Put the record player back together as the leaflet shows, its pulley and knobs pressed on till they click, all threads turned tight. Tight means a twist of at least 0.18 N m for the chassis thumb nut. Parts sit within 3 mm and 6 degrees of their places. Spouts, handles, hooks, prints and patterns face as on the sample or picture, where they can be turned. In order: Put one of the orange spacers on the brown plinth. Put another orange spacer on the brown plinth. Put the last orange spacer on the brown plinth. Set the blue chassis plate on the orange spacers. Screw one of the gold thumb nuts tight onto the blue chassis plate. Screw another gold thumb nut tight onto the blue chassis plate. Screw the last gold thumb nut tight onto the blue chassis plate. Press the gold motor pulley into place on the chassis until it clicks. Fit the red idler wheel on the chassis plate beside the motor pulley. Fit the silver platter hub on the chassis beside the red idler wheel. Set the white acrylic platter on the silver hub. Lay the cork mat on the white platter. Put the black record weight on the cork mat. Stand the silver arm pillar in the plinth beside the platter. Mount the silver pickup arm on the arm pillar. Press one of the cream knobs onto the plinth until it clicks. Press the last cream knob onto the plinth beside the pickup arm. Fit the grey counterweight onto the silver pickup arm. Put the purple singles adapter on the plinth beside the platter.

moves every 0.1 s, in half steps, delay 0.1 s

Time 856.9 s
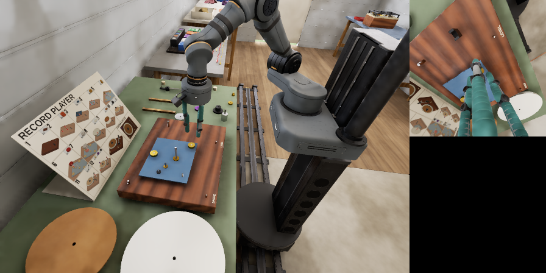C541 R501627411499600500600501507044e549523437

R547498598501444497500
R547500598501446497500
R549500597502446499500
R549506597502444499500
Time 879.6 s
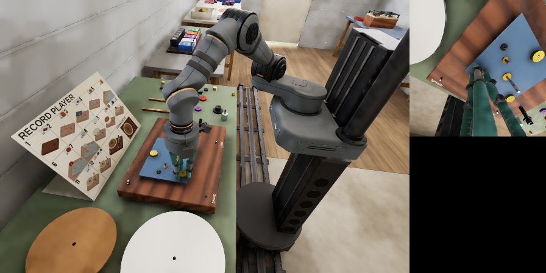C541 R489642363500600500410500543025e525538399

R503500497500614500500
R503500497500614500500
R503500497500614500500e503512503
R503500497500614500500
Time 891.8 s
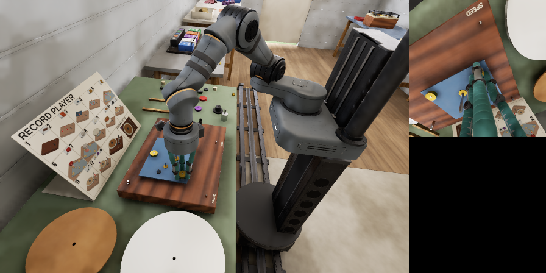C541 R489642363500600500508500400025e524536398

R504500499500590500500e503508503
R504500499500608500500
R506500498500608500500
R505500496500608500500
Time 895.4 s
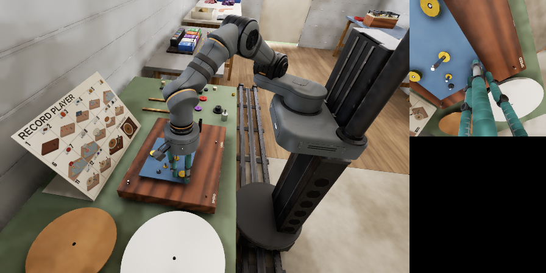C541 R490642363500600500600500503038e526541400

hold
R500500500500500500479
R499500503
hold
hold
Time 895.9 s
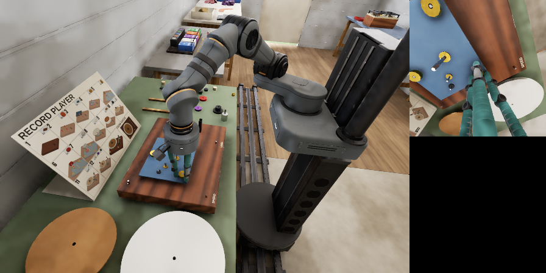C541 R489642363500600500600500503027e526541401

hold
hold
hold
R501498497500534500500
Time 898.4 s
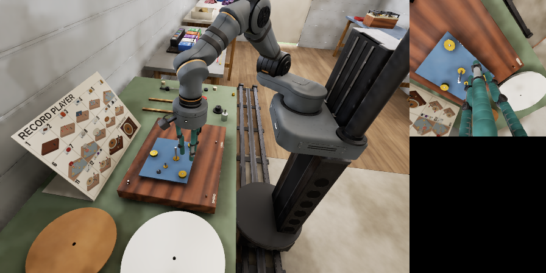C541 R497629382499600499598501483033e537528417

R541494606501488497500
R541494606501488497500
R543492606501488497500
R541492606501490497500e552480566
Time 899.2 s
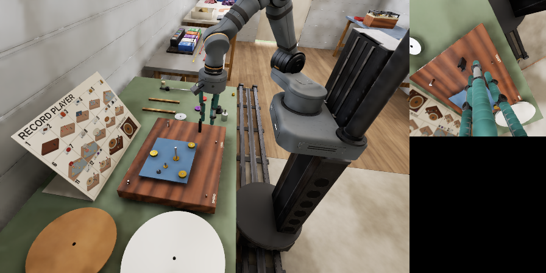C541 R513626425499600499600501499033e556518442

R541512606502488499500
R543518604502488499500
R540520603502490499500
R537522601502490499500
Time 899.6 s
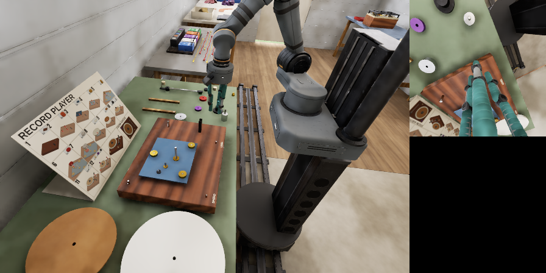C541 R523630451500600499600501509033e566515456

R538524603500488500500
R541524604500488500500
R541524604502488499500
R540522603502488499500
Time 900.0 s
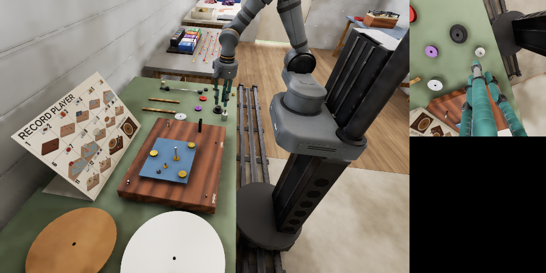C541 R532635473500600499598501518033e569516466

R540522603502488499500
R538522603502488499500
R538524603502488499500
R538524603502488499500
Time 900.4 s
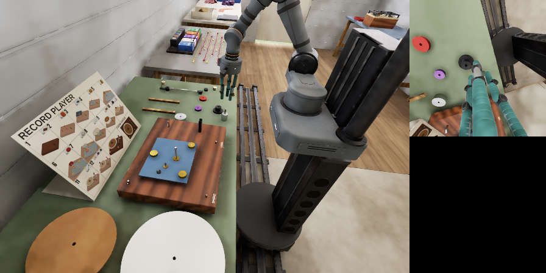C541 R540640496500600499596500526033e572520479

R539524605503488501500
R539524605503488501500
R539522605502488499500
R537522606502488499500
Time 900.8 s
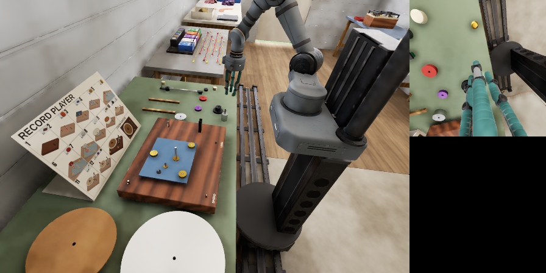C541 R549645518500600499594501535033e576526493

R537522599502488499500
R529518579503490501500
R518512555503494501500
R509506529
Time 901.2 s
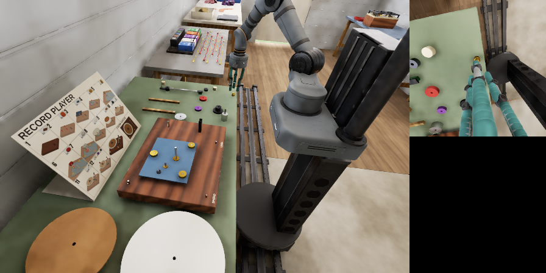C541 R556649536499600499591501541033e579532503

hold
hold
hold
R499512498
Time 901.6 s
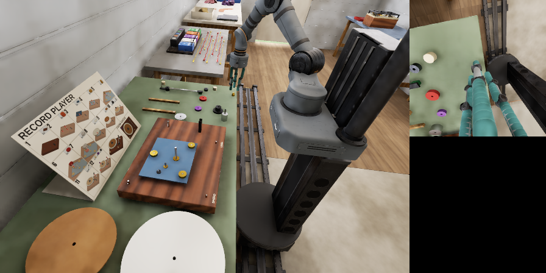C541 R556650537500600499591501541033e579533504

R499524498
R499538498
R500546500
R500538500
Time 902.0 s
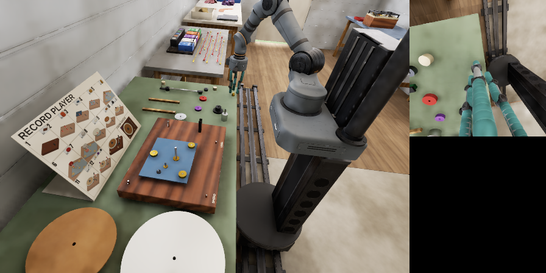C541 R556657536500600499591500541033e577537507

R500522500500500500467
R500508500
R500504500
hold
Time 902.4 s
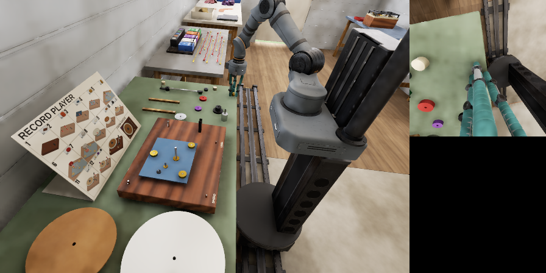C541 R556660536500600499591500541019e576539508

hold
hold
hold
hold
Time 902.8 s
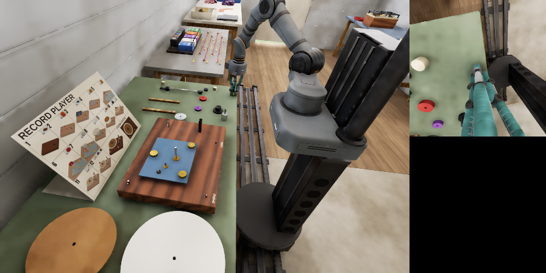C541 R556660536500600499591500541016e576539508

R499480498502498499500
R495458493502496499500
R482442468500492500500
R467442440498490501500
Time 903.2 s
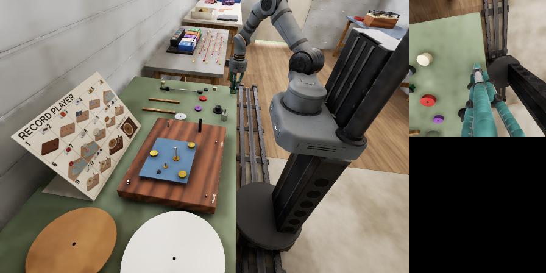C541 R555653534500600500590500544016e577533503

R454458421499488498500
R448478411499488498500
R442488406497488499500
R443488408498488501500
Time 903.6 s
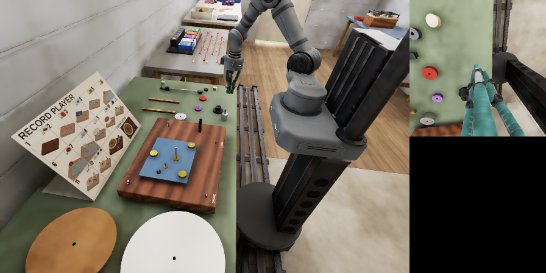C541 R544646515500600501585499552016e571526491

R443488408498488501500
R440488407498488501500
R438488408498488501500
R437486410498488501500
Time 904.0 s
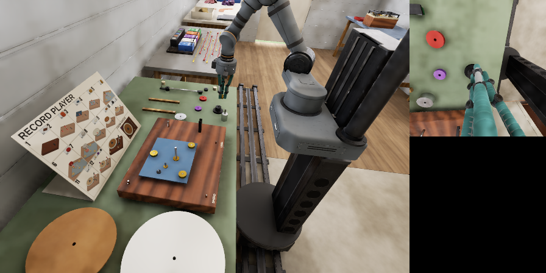C541 R531644495500600500580500559016e562522479

R439488410497488499500
R437488410500488500500e466500449
R437488410500488500500
R439486410498488501500
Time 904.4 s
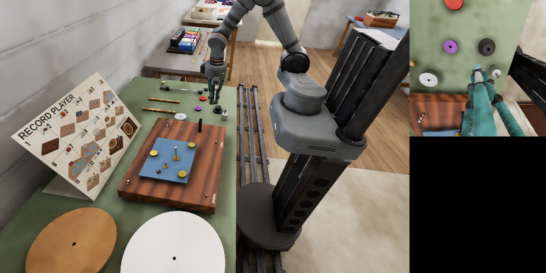C541 R517641476501600501575499566016e554522468

R438488412498488501500
R438488412498488501500
R439488410498488501500
R440488407501488502500
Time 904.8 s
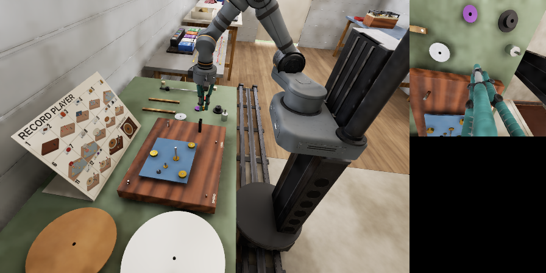C541 R504638456501600500568500573016e545522457

R443488408501488502500
R443488408498486501500
R444488406498488501500
R446488405500488500500
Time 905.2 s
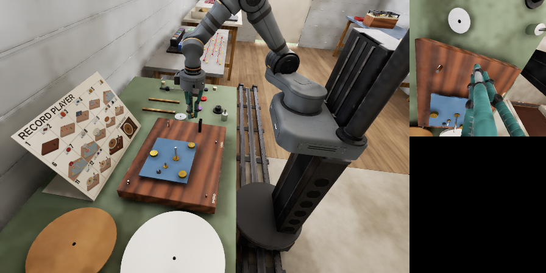C541 R492635436500600500561500579016e536524445

R449488404501488502500
R451488403499488503500
R453488402498488501500
R454488400500488500500e467524440
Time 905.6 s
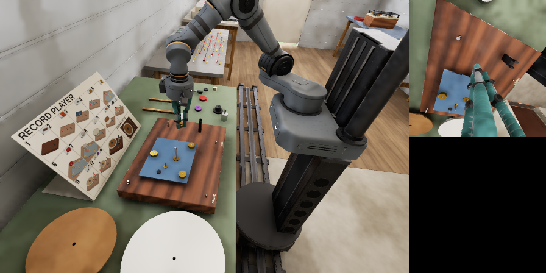C541 R481633415500600500554500584016e528527433

R456488399501488502500
R462488397501488502500
R466488395498488501500
R468492395498486501500
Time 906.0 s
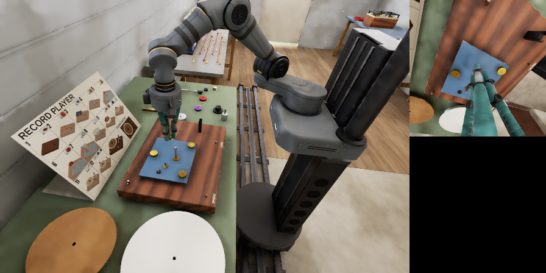C541 R473630393501600500546500589016e520532418

R471504398499486503500
R477518402501488502500
R484520423501492502500
R489516448499494503500
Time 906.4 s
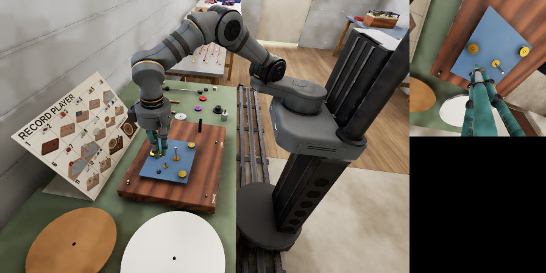C541 R468632372501600501538499592016e514539403

R495508474
hold
hold
R500500500
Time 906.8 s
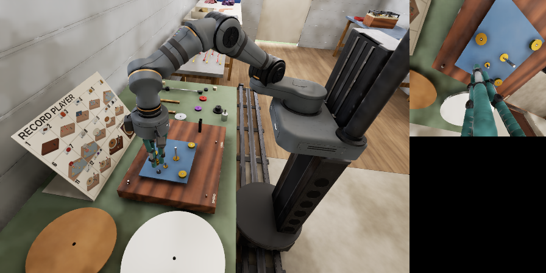C541 R467634369500600500537501593016e514540401

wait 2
R504504494
R507510489
R506512487
R505512490
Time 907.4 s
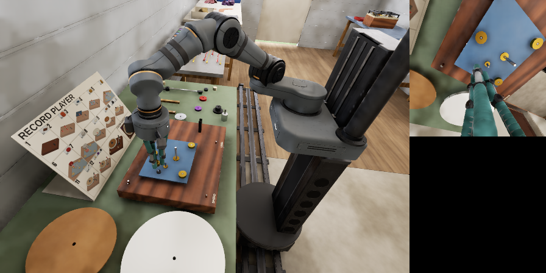C541 R468635368500600500537500593016e514541399

R502512495
R502512499
R500512500
R500514500
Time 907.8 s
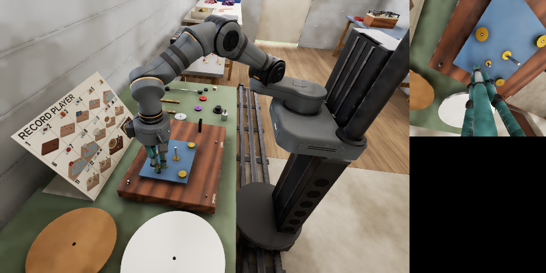C541 R469637366500600500537500593016e513542399

R500516500
R500518500
hold
hold
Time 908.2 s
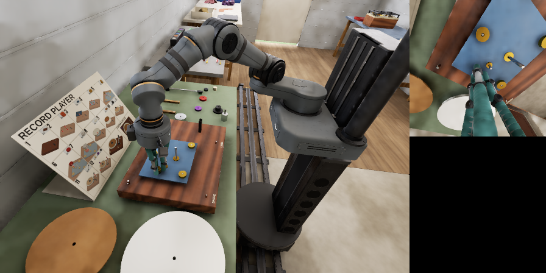C541 R468641366500600500537500593016e513544398

hold
R500510500
R500518500
R500524500
R500528500
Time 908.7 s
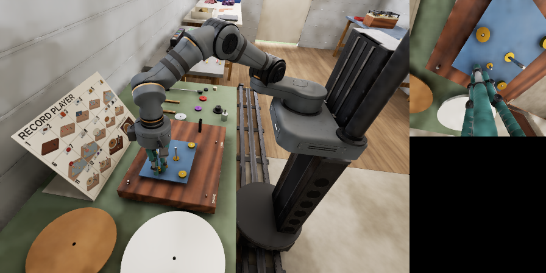C541 R468641366499600499537501593016e513544398

hold
hold
R500524500
hold
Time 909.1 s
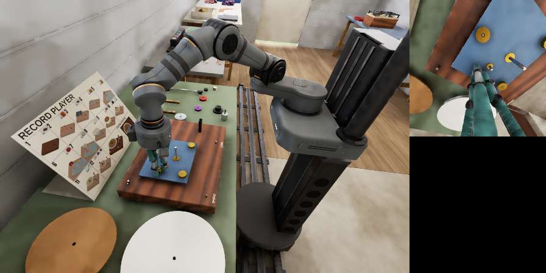C541 R468641367499600499537501593016e513544398

R500520500
R500510500
R500498500
R500496500
hold
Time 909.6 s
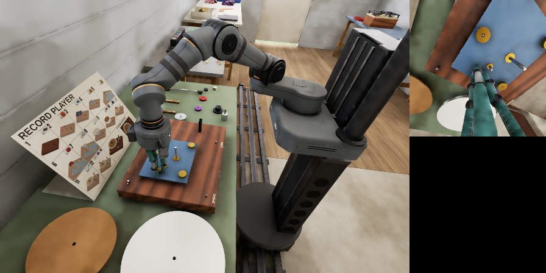C541 R468642367500600499537501593016e513544399

hold
R500498500502500499512
R500500500
hold
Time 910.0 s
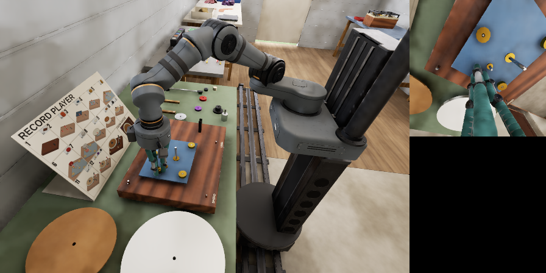C541 R468641367500600500537500593019e512544398

hold
hold
hold
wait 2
R500480500500498500500
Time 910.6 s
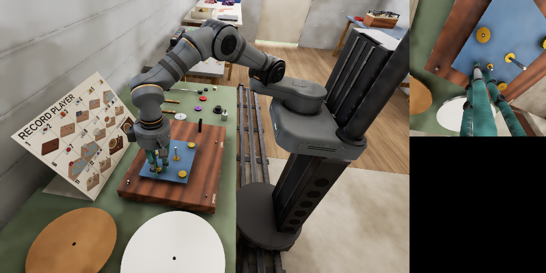C541 R468641367500600500537500593028e512544398

R501456502500496500500
R503430514498494501500
R509418531500492500500e523458532
R517432564500490500500
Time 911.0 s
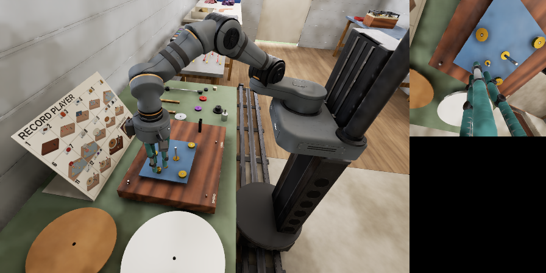C541 R469630368500600499534501594028e516537402

R524460589500488500532
R526488605499488498500
R529504607501488497500
R528516605501490497500
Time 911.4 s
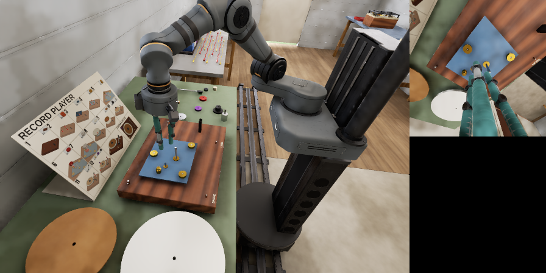C541 R473623385499600499527501596035e521530414

R529520602501490497500
R529522607502490499500
R528522605500488500500
R528522605500488500500
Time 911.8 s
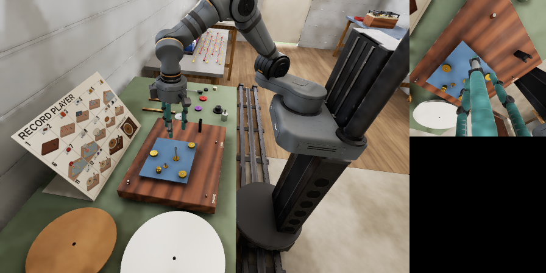C541 R479627407500600500519500598060e527526428

R527522603499490498500
R528522605501490497500
R527522603502490499500e521506558
R528522605500490500500
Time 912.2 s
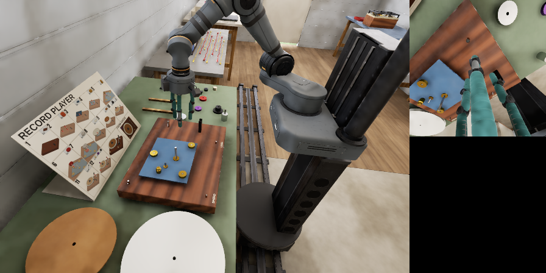C541 R486632433500600499509501600060e534525445

R528522605500488500500
R527522603502488499500
R527522601502490499500
R527522603500490500500
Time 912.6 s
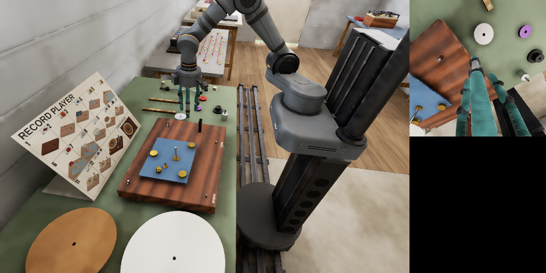C541 R492637455500600500501500600060e538526458

R526522605500490500500
R528522605500490500500
R527522603502490499500
R527522603502490499500
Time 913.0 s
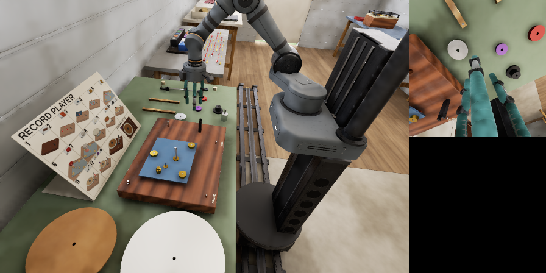C541 R498642478500600499493501600060e540528471

R525522604500488500500
R526522605500488500500
R528522605503490501500
R527522603503490501500
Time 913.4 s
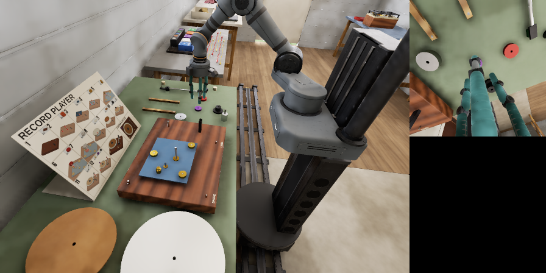C541 R504647500500600499485501599060e543533484

R526520599502490499500e519536557
R519516580500492500500e517532547
R514512555501494502500
R505506526
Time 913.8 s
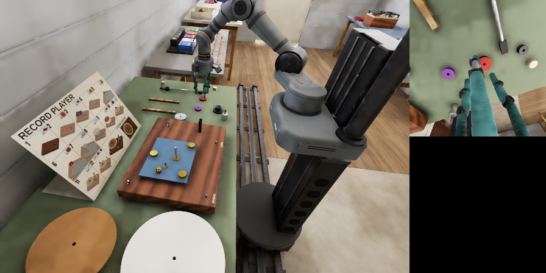C541 R509651519500600498478501598060e546540495

hold
R500498500502500499500
hold
hold
